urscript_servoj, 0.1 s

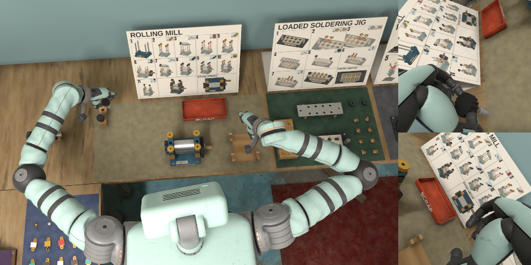R joints 50 83 -28 139 96 -88 75, 412 -218 210, -1 -1 -100, 93 36 -1, 23, tips 13 15 90, 13 64 92, 5 37 62. L joints 65 67 -52 81 125 -71 -19, 582 280 134, 0 0 -100, -52 85 0, 15, tips 14 -20 91, 14 -57 91, 5 -38 52. Torso joints 226. Base. Camera 19 -16 1364, 32 -3 -95, -8 -100 1
servoj([0.8794, 1.4412, -0.4842, 2.4273, 1.6838, -1.5425, 1.3071]) # right
rq_move(183) # right
set_thumb([0.013, 0.015, 0.090]) # right
set_index([0.013, 0.064, 0.092]) # right
set_middle([0.005, 0.037, 0.062]) # right
servoj([1.1356, 1.1766, -0.9020, 1.4074, 2.1757, -1.2324, -0.3402]) # left
rq_move(207) # left
set_thumb([0.014, -0.020, 0.091]) # left
set_index([0.014, -0.057, 0.091]) # left
set_middle([0.005, -0.038, 0.052]) # left
set_torso([0.226])
set_base([0.000, 0.000, 0.0000])

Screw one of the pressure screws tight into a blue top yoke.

servoj([0.8786, 1.4402, -0.4851, 2.4269, 1.6821, -1.5424, 1.3069]) # right
set_index([0.014, 0.064, 0.092]) # right
set_middle([0.005, 0.037, 0.061]) # right
servoj([1.1744, 1.2202, -0.9535, 1.6091, 2.0807, -1.1459, -0.1379]) # left
rq_move(254) # left
set_thumb([0.015, -0.029, 0.087]) # left
set_index([0.016, -0.045, 0.086]) # left
set_base([0.000, 0.000, -0.0001])
